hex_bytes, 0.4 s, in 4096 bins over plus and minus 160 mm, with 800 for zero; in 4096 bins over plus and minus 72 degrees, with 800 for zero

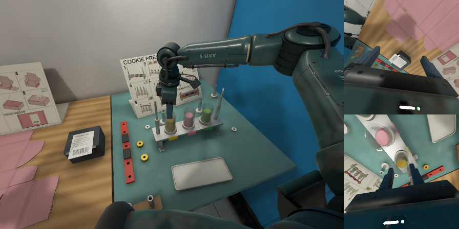R -8 348 415, -1 100 0, -5 0 -100, 42. L -452 216 186, 0 100 0, -74 0 67, 110. Base. Head -19 41. Camera 511, 0 66 75, 100 0 0

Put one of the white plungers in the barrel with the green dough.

7E87CF7868008008009DC800800800800800800000800800800800800
